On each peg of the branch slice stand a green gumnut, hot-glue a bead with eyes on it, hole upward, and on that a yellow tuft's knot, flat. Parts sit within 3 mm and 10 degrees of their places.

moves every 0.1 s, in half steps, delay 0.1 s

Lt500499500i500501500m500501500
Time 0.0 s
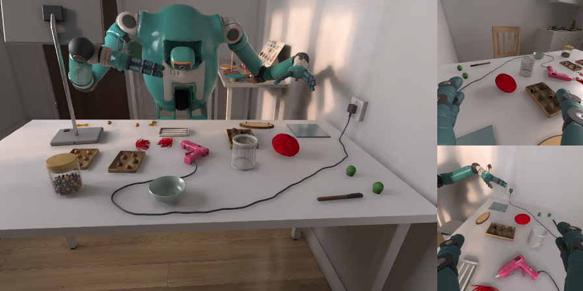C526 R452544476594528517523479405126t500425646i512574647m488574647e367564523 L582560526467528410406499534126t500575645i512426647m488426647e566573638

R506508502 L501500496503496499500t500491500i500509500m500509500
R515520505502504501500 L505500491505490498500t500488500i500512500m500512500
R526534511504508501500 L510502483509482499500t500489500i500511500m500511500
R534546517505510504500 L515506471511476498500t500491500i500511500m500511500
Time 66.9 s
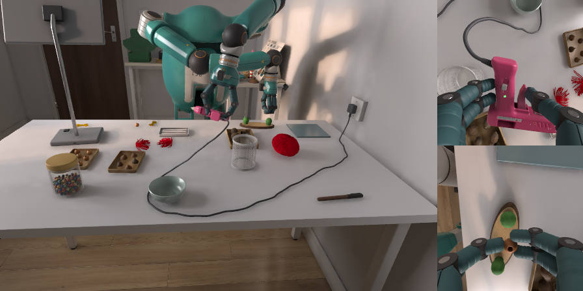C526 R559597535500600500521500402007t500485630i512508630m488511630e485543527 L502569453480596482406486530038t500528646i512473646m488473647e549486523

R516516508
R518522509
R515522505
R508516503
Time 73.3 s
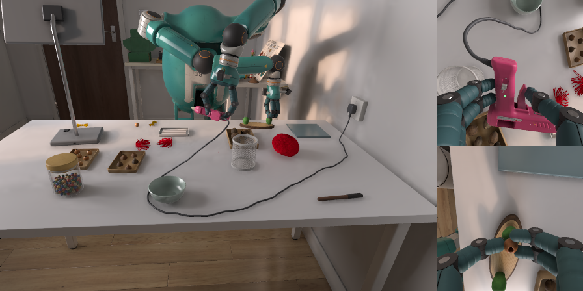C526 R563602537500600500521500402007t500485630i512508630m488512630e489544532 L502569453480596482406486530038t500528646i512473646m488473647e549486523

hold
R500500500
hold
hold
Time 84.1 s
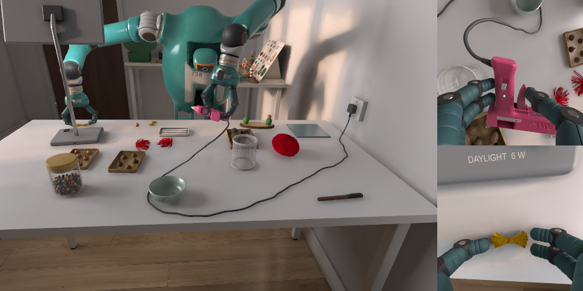C526 R354613524500600500402500480050t500466630i512533632m488533632e346530594 L502569453480596482406486530038t500528646i512472647m488473647e549486523

R499510502
R500510500
R500498500 Lt500491498
R500498500t500500501
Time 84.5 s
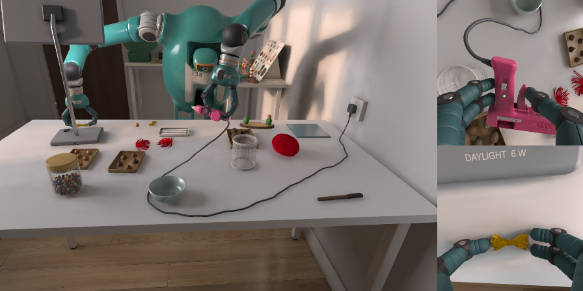C526 R354614524499600500402499480050t500466630i512533631m488533631e346531593 L502569453480596482406486530038t500528646i512472647m488473647e549486523

R500500500
hold
hold
hold
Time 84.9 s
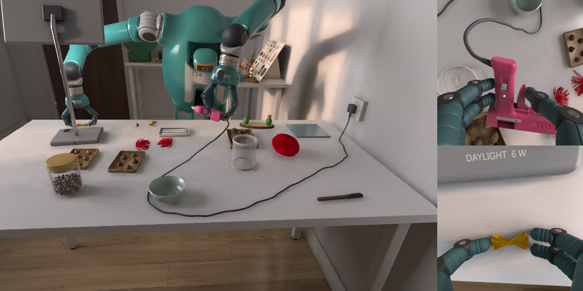C526 R354614524500600500402500480050t500466631i512533632m488533632e346531594 L502569453480596482406486530038t500528646i512472647m488473647e549486523

Rt500505499i500495499m500494499
hold
Rm500495499
Rt500502499i500494499m500495499
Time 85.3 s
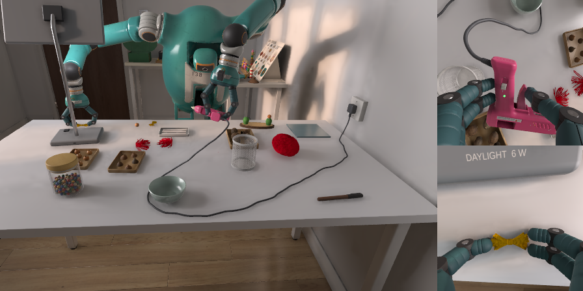C526 R354614524500600500402500480042t500469630i512529631m488529631e346531594 L502569453480596482406486530038t500528646i512472647m488473647e549486523

Rt500503499m500499499
Ri500500499
Rt500505498i500500499m500499499
Rt500507498i500498499m500496499
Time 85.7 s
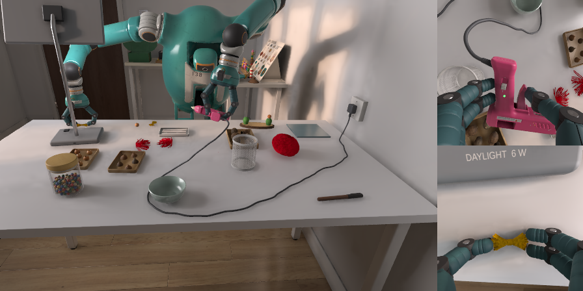C526 R354614524500600500402500480040t500471630i512528630m488528630e346531594 L502569453480596482406486530038t500528646i512472647m488473647e549486523

R500498500i500495499m500495499
R500492500
R500484500
R500476500
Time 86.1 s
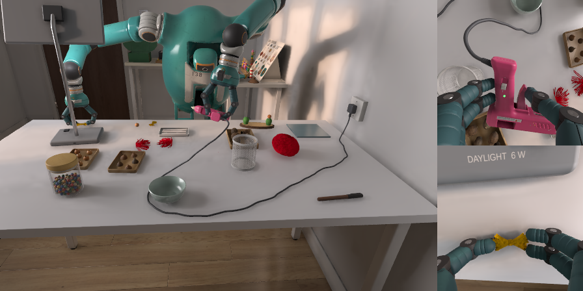C526 R354612524500600500402500480036t500473629i512527630m488527630e346530594 L502569453480596482406486530038t500528646i512472647m488473647e549486523

R500468500m500496499
R500464500
R499466502
R500474500t500505499i500496499m500496499
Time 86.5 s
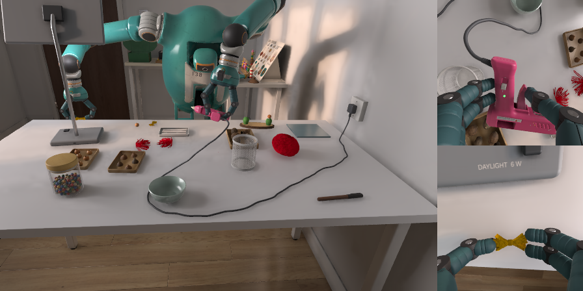C526 R354605524500600500402500480035t500474629i512526630m488526630e345527595 L502569453480596482406486530038t500528646i512472647m488473647e549486523

R500484500
R500492500
hold
hold
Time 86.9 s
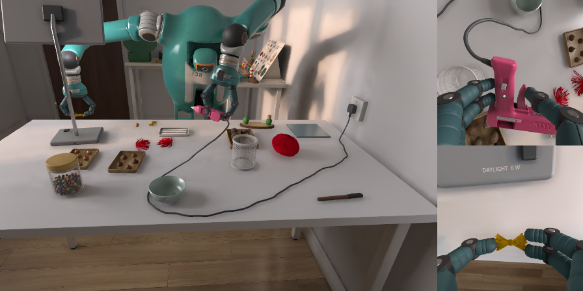C526 R354602524500600500402500480034t500475630i512525630m488526630e345526596 L502569453480596482406486530038t500528646i512472647m488473647e549486523

R512492491492500497500
R528484480486498497500 Lt500486496i500511497m500511497
R549476471479496494500 Lt500478492i500517495m500517495
R565468462475494493500 Lt500476491i500519494m500519494
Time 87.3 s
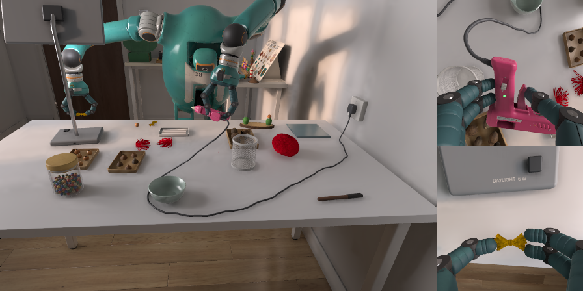C526 R359600521501600493402500479033t500475630i512525630m488525630e346527597 L502569453480596482406486530037t500527646i512473647m488473647e549486523

R578468460475490493500t500505498i500496499m500496499
R584470460477488494500 Lt500479492i500517495m500518494
R588472461479488493500 Lm500517495
R588474461481488493500
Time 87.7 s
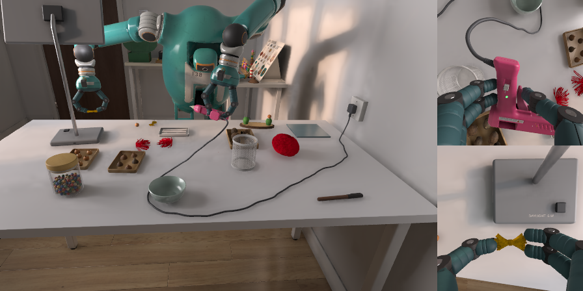C526 R376593512507597476404500472033t500475629i512525630m488525630e346531597 L502569453480596482406486530029t500523644i512476646m488477646e549486523

R587476463481488493500e496508463
R589476464481486493500
R591476466482484491500
R589474466482484491500
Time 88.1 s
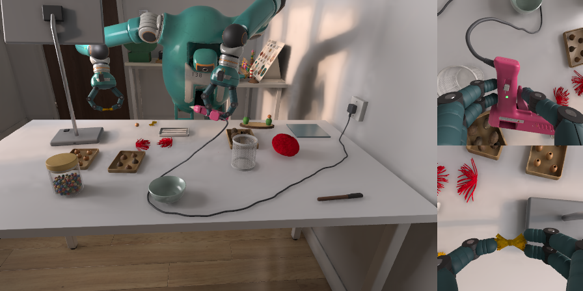C526 R396588503515592463407500462032t500475629i512525630m488525630e346533588 L502570453480596482406486530029t500523644i512477646m488477646e550486522

R589476466484484492500
R591478466484484490500
R591480466484484490500
R591480466484482490500
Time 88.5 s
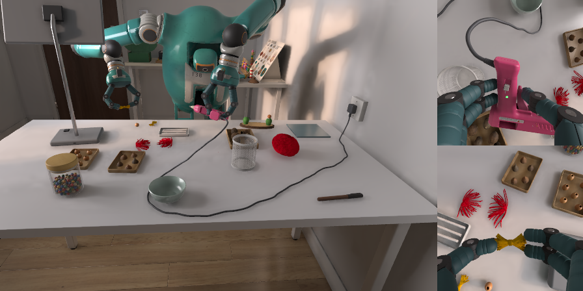C526 R416583496526586455413500451032t500475629i512525630m488525630e346536575 L502569453480596482406486530029t500523644i512477646m488477646e550486523

R591480466484480490500
R592480469483480488500
R592480469484480486500
R592482469486478486500
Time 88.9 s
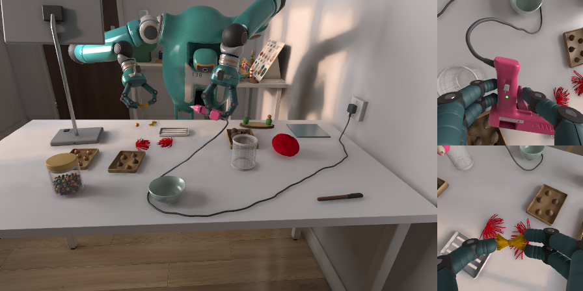C526 R436578489539577450421500439032t500475629i512525630m488525630e350541560 L502569453480596482406486530029t500523644i512477646m488477646e550486523

R592484469486476486500
R589484472486474486500
R583488475486472485500
R576490478487470483500
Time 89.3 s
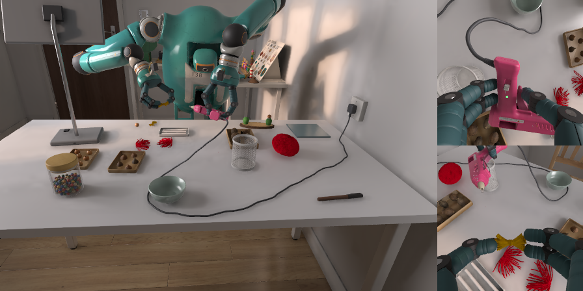C526 R456574482555567451433500426032t500475629i512525630m488525630e359551547 L502569453480596482406486530029t500523644i512477646m488477646e550486523

R566494483487470483500
R555498490489472483500
R538500494492476487500
R523500495494484492500e503492491
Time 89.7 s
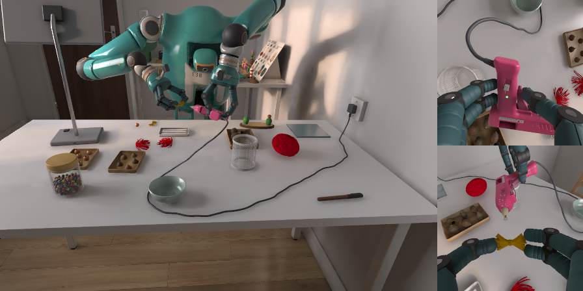C526 R470573479573556459451501413032t500475629i512525630m488525630e365556541 L502569453480596482406486530029t500523644i512477646m488477646e550486523

R511500498498492495500e500492494
Re500496500
hold
hold
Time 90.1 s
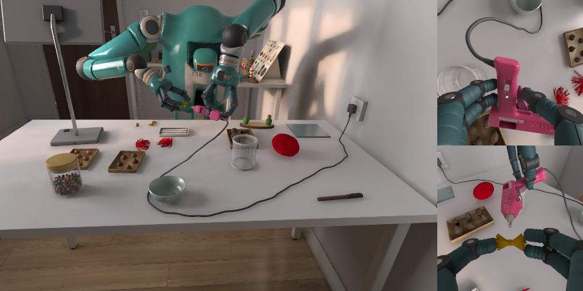C526 R473573478576552463456500410032t500475629i512525630m488525630e366555539 L502569453480596482406486530029t500523644i512477646m488477646e549486523

hold
hold
hold
hold
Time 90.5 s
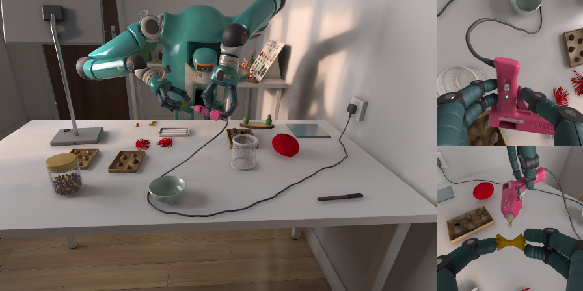C526 R473573478576553463456501410032t500475629i512525630m488525630e366555539 L502569453480596482406486530029t500523644i512477646m488477646e549486523

R505498498
R511496493
R519498490
R523498489
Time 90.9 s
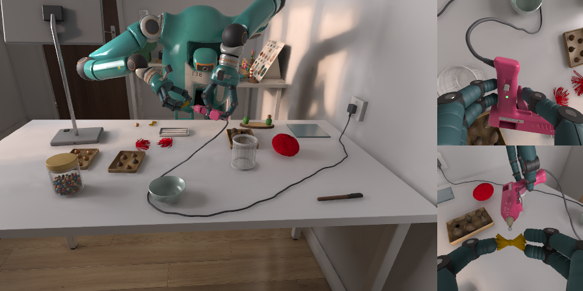C526 R474573477576553463456501410032t500475629i512525630m488525630e367555538 L502569453480596482406486530029t500523644i512477646m488477646e549486523

R520500490
R515500493
hold
hold
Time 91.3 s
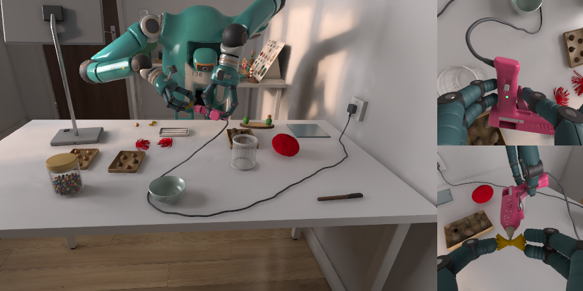C526 R478573476576553463456501410032t500475629i512525630m488525630e371557535 L502569453480596482406486530029t500523644i512477646m488477646e549486523

R500500500
hold
R497498501
R492498504
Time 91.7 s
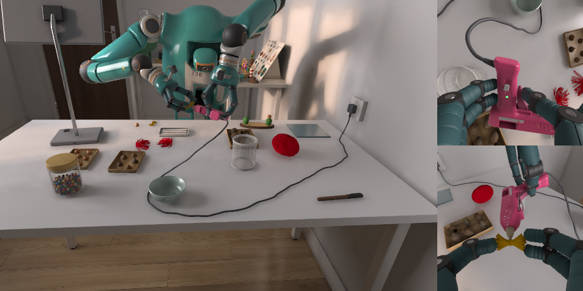C526 R478573476576553463456501410032t500475629i512525630m488525630e371558535 L502569453480596482406486530029t500523644i512477646m488477646e549486523

R484498509
R477500511
R477504511
R481506510
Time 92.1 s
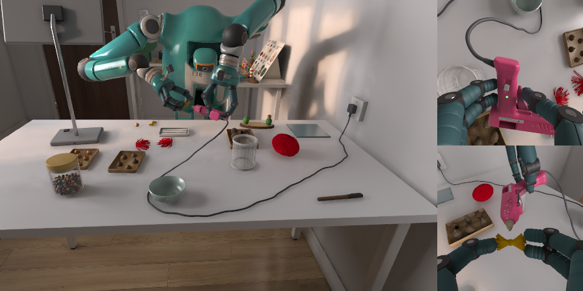C526 R474573477576553463456501410032t500475629i512525630m488525630e368556537 L502569453480596482406486530029t500523644i512477646m488477646e549486523

R489504507
hold
hold
hold
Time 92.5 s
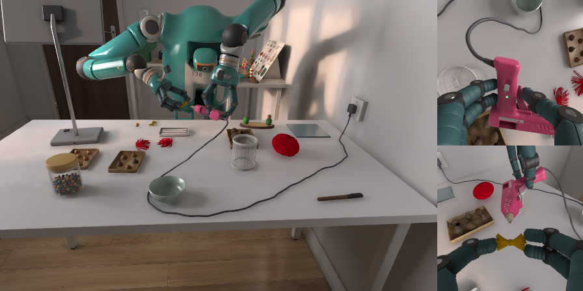C526 R472573479576553463456501410032t500475629i512525630m488525630e366555540 L502569453480596482406486530029t500523644i512477646m488477646e549486523

R509488512504500508500 Lt500485495i500512496m500513496
R518474526507502515500t500504499m500496499 Lt500489497i500510498m500510497
R536468543511504523500 Lt500491498i500508498m500508498
R552468557515506529500 Lt500492498i500506499m500507498
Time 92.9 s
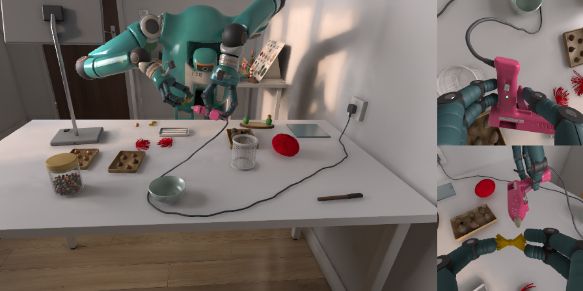C526 R477569484570562465454501411032t500475630i512525630m488525630e370553533 L502569453480596482406486530031t500524645i512476646m488476646e549486523

R569476563515506529500 Lt500492498i500506499
R578488566512506526500m500497499 Lt500492498i500505499m500506499
R585498566513506524500 Lt500492498i500505499m500506499
R587504565513504524500 Lt500492498i500505499m500506499
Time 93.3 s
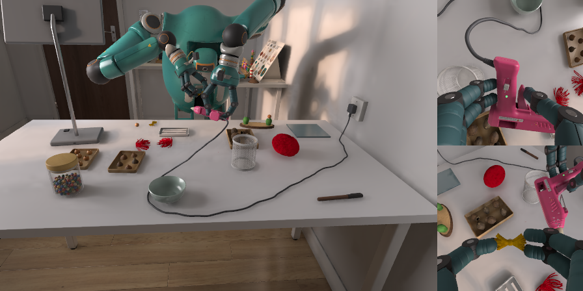C526 R490566496557576468451500413032t500475630i512524630m488525630e386554518 L502570453480596482406486530034t500526646i512475646m488475647e549486523

R588510563513504522500 Lt500492498m500506498
R588512563512504521500 Lt500492498i500505499
R588516563512504519500e643486475
R589518559512504519500e629464478 Lt500492498
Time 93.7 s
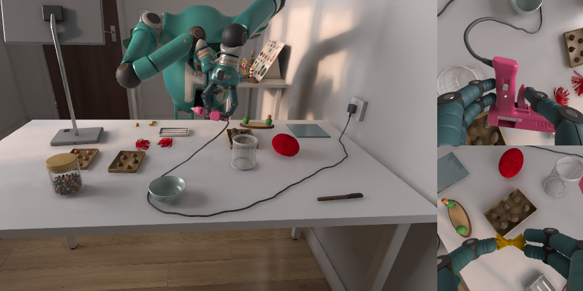C526 R510569511543587474448500415032t500475630i512524630m488525630e419554506 L502569453480596482406486530036t500527646i512474647m488474647e549486523

R587522559512504519500e625466494
R588524557512504519500e622480514
R588530557512504519500e616492531
R588530557513504517500e611492540
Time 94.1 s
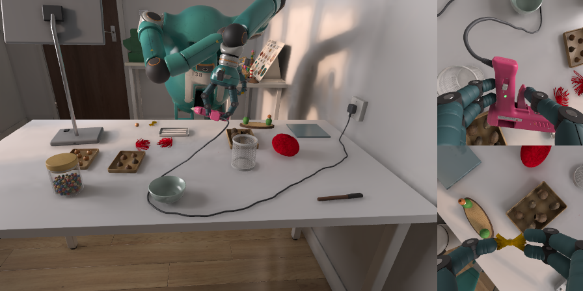C526 R531575525526595482445500417032t500475630i512524630m488525630e453548506 L502569453480596482406486530037t500527646i512474647m488474647e549486523

R587536554513504517500
R586542552514506520500
R579552545516506521500
R571560538516506521500
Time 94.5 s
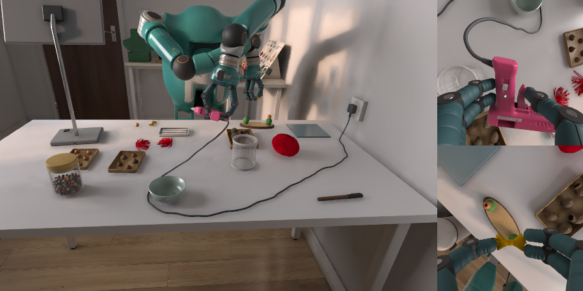C526 R547583536513599491442500419032t500475630i512524630m488525630e470547515 L502569453480596482406486530037t500527646i512474647m488474647e549486523

R554556526513504517500e560482547
R537544515510502512500e541474527
R518524504506502506500e521484512
Re505496504
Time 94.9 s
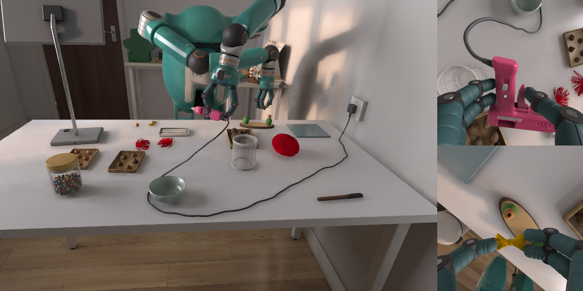C526 R557594541500600500440500420032t500475630i512524630m488525630e484543526 L502569453480596482406486530037t500527646i512474647m488474647e549486523

hold
hold
hold
hold
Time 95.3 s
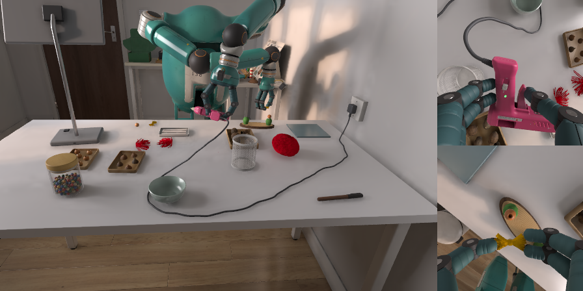C526 R557594541500600501440500420032t500475630i512524630m488525630e485542526 L502570453480596482406486530037t500527646i512474647m488474647e549486523

hold
R506502496
R510502491
R515504488
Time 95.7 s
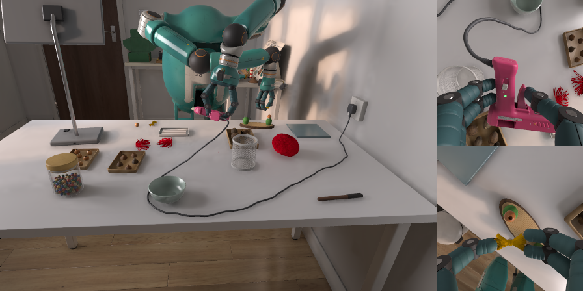C526 R558594540500600500440500420032t500475630i512524630m488525630e486542527 L502569453480596482406486530037t500527646i512474647m488474647e549486523

R518508485
R518514485
R515518488
R510516491
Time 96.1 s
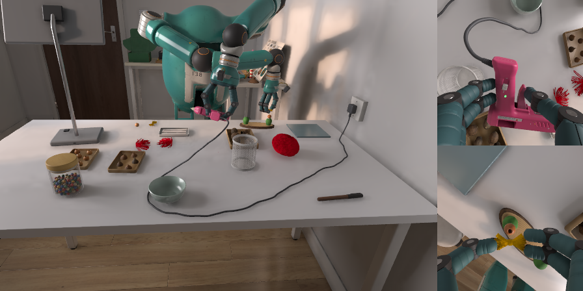C526 R562597538500600501440500420032t500475630i512524630m488525630e488541528 L502569453480596482406486530037t500527646i512474647m488474647e549486523

R506512496
R503506499
hold
hold
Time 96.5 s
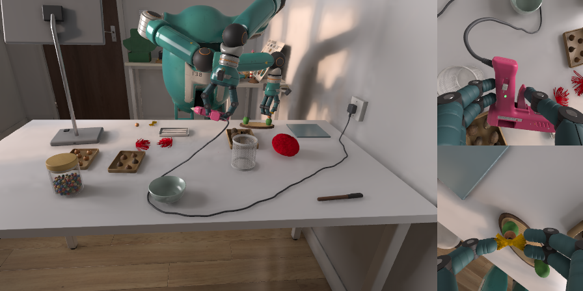C526 R563599537500600500440500420032t500475630i512524630m488525630e489541530 L502569453480596482406486530037t500527646i512474647m488474647e549486523

R500502500
R500506500
R500508500
R500506500
